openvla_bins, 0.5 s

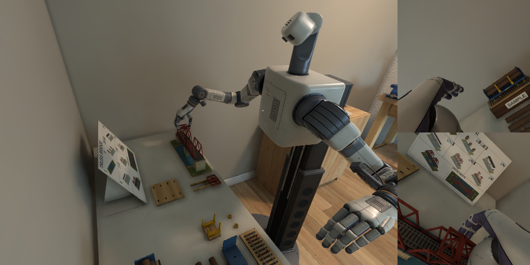R -90 -37 1266, -1 86 51, -92 19 -35, 50, tips 15 13 124, 24 78 125, 7 77 126, -10 42 56, -22 41 51. L 309 243 480, -53 82 21, 74 33 59, 96, tips 15 12 123, 21 -106 124, 4 -106 125, -13 -107 122, -28 -104 102. Base. Camera 778, 1 -86 -51

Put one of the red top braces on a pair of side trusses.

127 130 129 131 127 130 94 128 128 128 128 128 128 128 128 128 128 128 128 128 128 128 128 128 128 128 128 128 255 128 128 128 128 128 128 128 128 128 128 128 128 128 128 128 128 128 128
